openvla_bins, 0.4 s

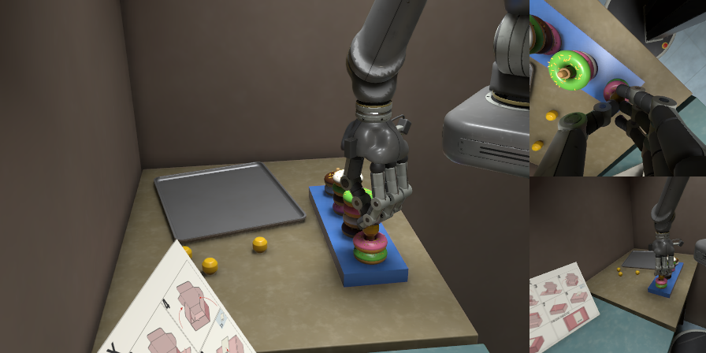R 191 62 1086, 5 92 39, 65 27 -71, 0, tips 0 -10 175, 30 6 177, 0 12 178, -30 6 177. Camera 629, -3 -91 -40

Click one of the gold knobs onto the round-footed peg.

129 137 132 128 128 128 0 128 128 128 128 128 128 128 128 128 128 128 128
